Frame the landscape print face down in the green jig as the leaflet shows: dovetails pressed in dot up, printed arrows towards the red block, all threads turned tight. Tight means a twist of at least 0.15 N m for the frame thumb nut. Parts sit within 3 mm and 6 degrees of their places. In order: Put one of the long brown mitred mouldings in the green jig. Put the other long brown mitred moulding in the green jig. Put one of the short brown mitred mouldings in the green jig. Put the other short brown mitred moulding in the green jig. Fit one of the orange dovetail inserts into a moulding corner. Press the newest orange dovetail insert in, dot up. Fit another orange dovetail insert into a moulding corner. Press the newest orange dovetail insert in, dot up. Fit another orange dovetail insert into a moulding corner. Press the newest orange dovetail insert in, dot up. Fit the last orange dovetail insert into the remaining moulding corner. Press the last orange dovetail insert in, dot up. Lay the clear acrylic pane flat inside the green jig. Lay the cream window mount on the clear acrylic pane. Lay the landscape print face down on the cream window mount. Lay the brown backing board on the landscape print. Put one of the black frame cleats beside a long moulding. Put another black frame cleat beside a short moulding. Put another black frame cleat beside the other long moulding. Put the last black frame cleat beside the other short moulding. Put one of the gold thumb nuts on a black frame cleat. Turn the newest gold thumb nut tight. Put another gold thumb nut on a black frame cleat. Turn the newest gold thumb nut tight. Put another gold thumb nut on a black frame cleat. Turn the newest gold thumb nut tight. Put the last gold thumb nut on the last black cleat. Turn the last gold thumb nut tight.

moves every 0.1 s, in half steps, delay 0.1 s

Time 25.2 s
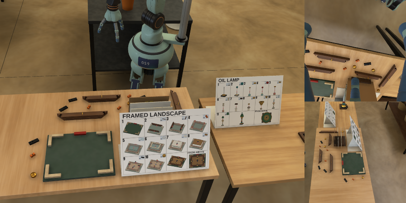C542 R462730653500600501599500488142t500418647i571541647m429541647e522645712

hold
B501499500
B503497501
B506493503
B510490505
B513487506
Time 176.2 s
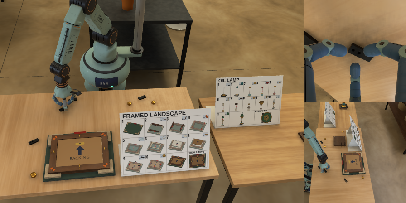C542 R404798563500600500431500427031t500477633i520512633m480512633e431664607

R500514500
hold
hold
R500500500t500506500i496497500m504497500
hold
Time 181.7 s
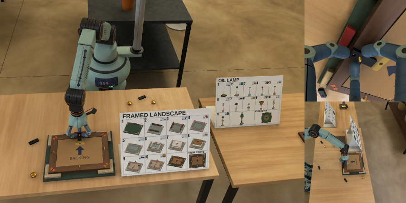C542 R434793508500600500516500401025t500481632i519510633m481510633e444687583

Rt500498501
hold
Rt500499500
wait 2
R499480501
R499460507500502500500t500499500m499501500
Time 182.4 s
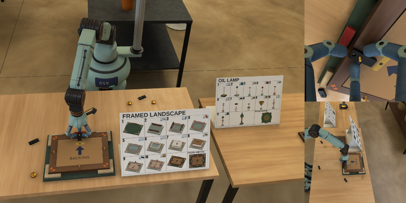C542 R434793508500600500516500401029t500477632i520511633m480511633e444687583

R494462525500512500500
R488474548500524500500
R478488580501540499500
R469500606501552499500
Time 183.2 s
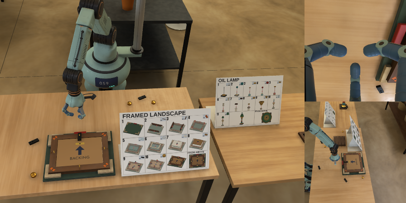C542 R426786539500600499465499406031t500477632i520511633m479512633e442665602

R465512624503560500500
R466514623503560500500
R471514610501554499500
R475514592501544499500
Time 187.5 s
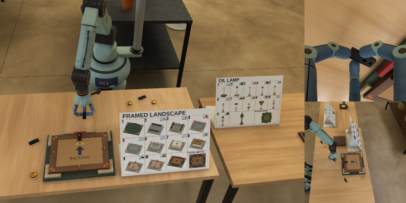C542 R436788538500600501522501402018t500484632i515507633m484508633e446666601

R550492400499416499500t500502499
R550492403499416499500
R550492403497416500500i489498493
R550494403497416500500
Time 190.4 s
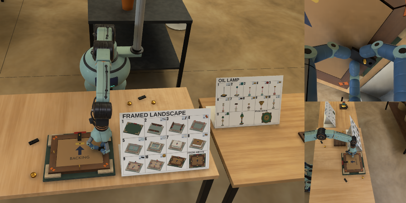C542 R462793487493600498599507515020t500483632i516508633m483508633e459709572

Ri503503500m497503500
hold
hold
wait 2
R501480501
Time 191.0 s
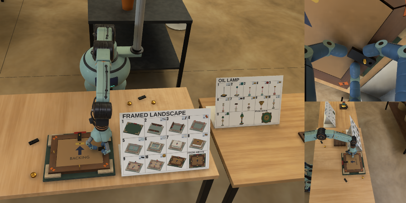C542 R462793487493600498599507515029t500477633i520511633m480511633e459709572

R501460507501500499500
R496460527501500496500
R490474547503500494500
R488482554503500492500
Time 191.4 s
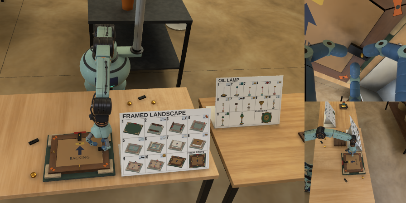C542 R462787489495600498599505515029t500477633i520511633m480511633e458703575

R490490549503500492500
R493496530
R498498510
hold
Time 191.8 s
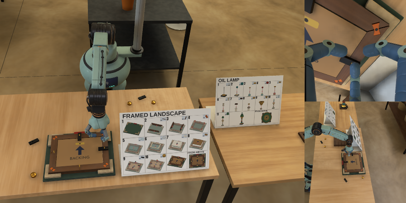C542 R460784499500600500599500515029t500477633i520511633m480511633e456690581

hold
B501499500
B509496500
B523491500
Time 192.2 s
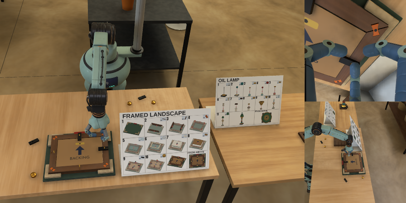C542 R460784499500600500599500515029t500477633i520511633m480511633e456690581

B536486500
B544482500
B544482500
B536485500
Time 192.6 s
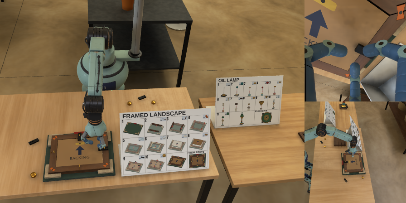C542 R457784485500600500599500515029t500477633i520511633m480511633e452690566

B522491500
hold
hold
hold
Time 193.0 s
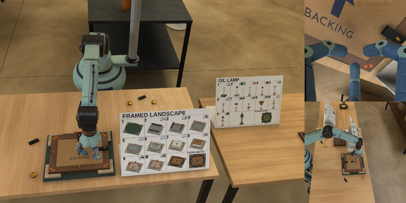C542 R454784472500600501599500515029t500477633i520511633m480511633e450690554

hold
hold
hold
hold
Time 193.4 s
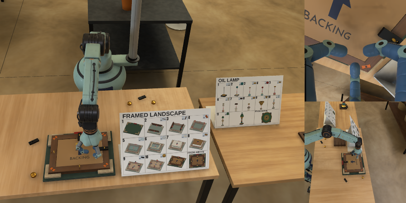C542 R454784474500600500599500515029t500477633i520511633m480511633e450690555

R506486514500498500500t500499500i501501500
R512474530500496500500
R528480560500494500500
R540494589500492500500
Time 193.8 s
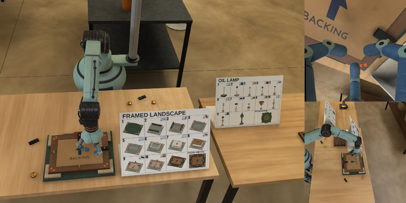C542 R456781477500600500599500517030t500477633i520511633m480511633e451686558

R547502608500488500500
R551506615503486500500
R554508618503488500500
R554510618501488499500
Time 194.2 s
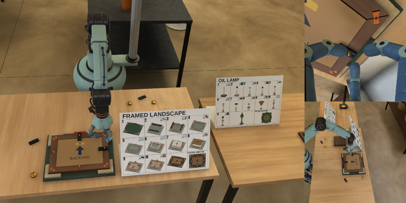C542 R466781499499600500597501525031t500477633i521512633m480511633e454671571

R551510618503488500500
R551510618503486500500
R553512616501486499500
R553512616501488499500
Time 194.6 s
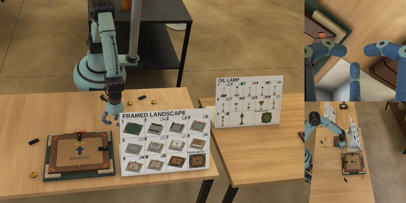C542 R477783525499600500594501534031t500477633i521512633m480511633e458660585

R551512618503488500500
R553512619503488500500
R554512618503488500500
R554514618501486499500
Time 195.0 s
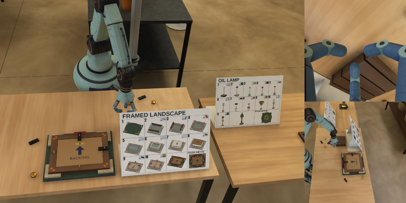C542 R489786551499600500590501543031t500477633i521512633m480511633e461654597

R553514616501486499500
R553514614503488500500
R550514605503490500500
R542518591501490499500
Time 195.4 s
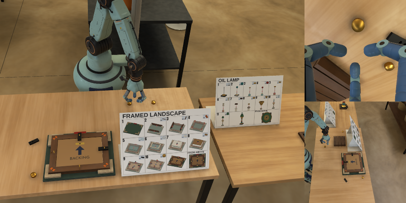C542 R500789576499600499585501552031t500477633i521512633m480511633e464652605

R531524563
R518524536503496497500
R508516514
R504506504
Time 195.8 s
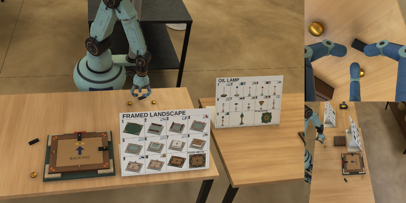C542 R507793591499600499583501556031t500477633i521512633m480511633e470653607

hold
R500500500
R500504500
R499516499
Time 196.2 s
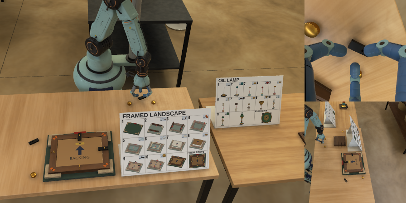C542 R507794592500600500582500557031t500477633i521512633m480511633e471653606

R499530499501498501500
R500532500
R501526499
R500514500
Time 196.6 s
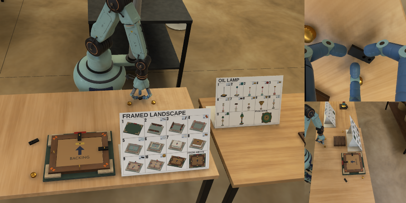C542 R507799591499600501582500557031t500477633i521512633m480511633e476656603

hold
hold
Rt500505500i495497500m505497500
hold
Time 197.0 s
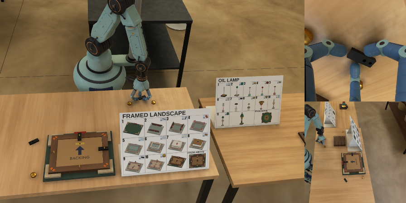C542 R507801591499600501582500557031t500477633i521512633m480511633e477657602

Rt500505500i495497500m505497500
Rt500504500i495497499m505497499
Rt500503500i495497499m505497499
Rt500499499i498499498m503499498
Rt500501498i494498496m506498496
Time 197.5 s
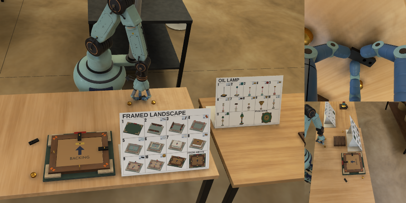C542 R507801591499600501582500557019t500483633i516509634m485508634e477657602

Rt500504497i491496494m509496494
Rt500505497i490496494m509496494
hold
Rm510496494
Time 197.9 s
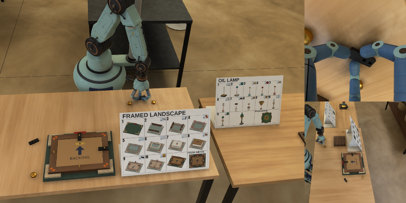C542 R507801591499600501582500557019t500483632i516508633m485507633e477657602

hold
hold
R499480496
R493458487500504500500t500503499
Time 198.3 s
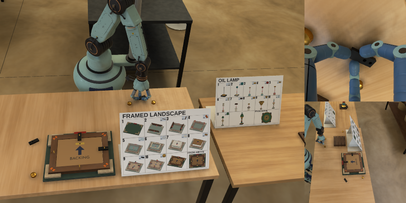C542 R507801591499600501582500557018t500484631i516507633m485507633e477657602

R478456463500518500500m510497493
R460464433500532500500
R447474406500544500500i490498494
R439480389499552501500
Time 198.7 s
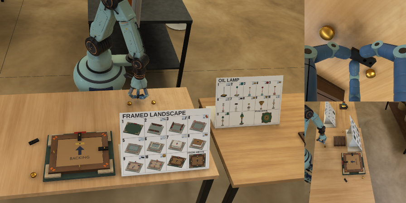C542 R503792583500600501589500547018t500484631i516507633m485507633e467653605

R435482385499554501500m511498494
R435482385499554501500
R435486382499554501500i489498494
R437490382499554501500t500502499
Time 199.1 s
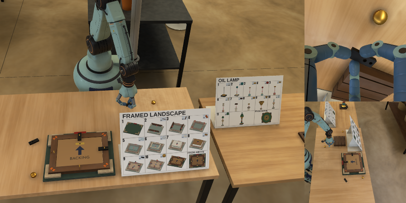C542 R489788559501600501600499508018t500484631i516507633m485507633e460653599

R439492381499556501500
R437492379499556501500
R439494378499556504500m511498493
R440494379499554504500i489498493
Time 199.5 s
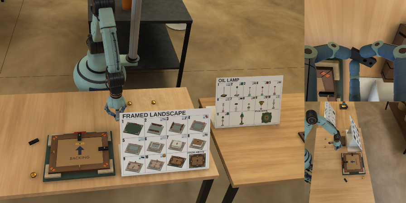C542 R475786533501600501594499467018t500484631i516507633m485507633e457658588

R440494379499554501500
R439496381499554501500t500501499
R439498381499554501500
R439498378499556501500
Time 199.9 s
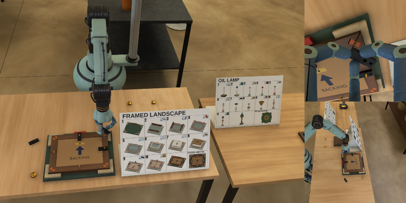C542 R462784507500600502574501432018t500484631i516507633m485507633e453668574

R442498378499556501500
R445500381496554501500t500501500
R449506391496548501500
R456510406499542501500
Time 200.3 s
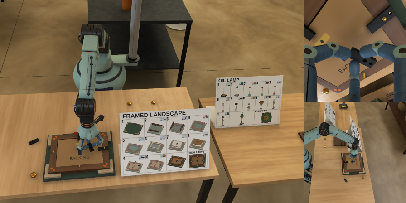C542 R449784481500600501539501408018t500484631i516507633m485507633e447684559

R469516435499530501500i488499493
R483522460497516500500
R493516482497508500500
hold
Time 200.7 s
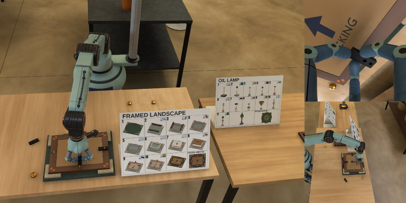C542 R441787465500600501517501401018t500484631i516508633m485507633e443702549

Rm512498493
hold
hold
Rt500500501
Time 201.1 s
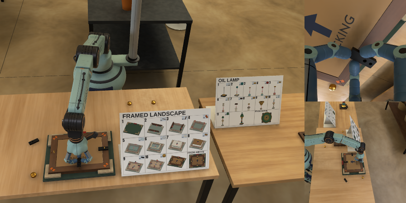C542 R441788465500600501516501401018t500484631i516508633m485507633e443703549

R500502500504498501500
R501506499511496503500
R500512497513498504500
R499514499t500500499
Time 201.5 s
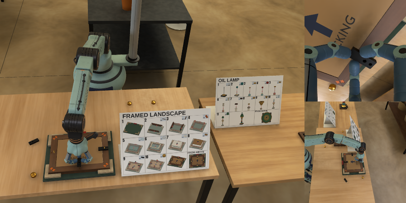C542 R441788465499600504517504402018t500484632i516508633m485507633e444707547

R500512500m512499493
R501510501t500503497i491496494m510496494
R500510500
R500512500
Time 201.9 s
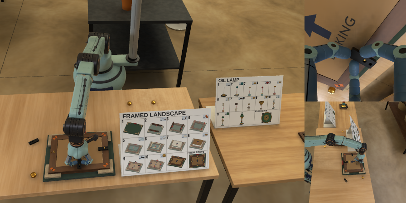C542 R441791465497600507517508402018t500484631i516508633m485507633e444711546

R500510500
hold
Rm509497494
hold
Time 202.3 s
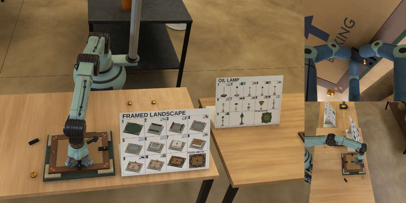C542 R441793465497600507517508402017t500484631i516507632m485506633e444712545

hold
Rt500501499i495499497m505499497
Rt500500501i499500500m500500501
Rt500498500i502501500m498501500
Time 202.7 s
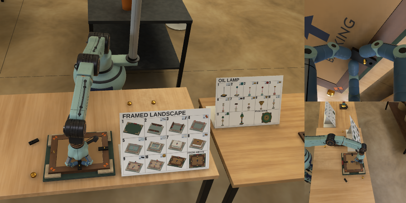C542 R441793465497600507517508402017t500484631i516507632m485505632e444712545

Rt500495500i504502500m496503500
Ri505503500m494504500
Rt500496501i503503500m496504500
Rm498503500
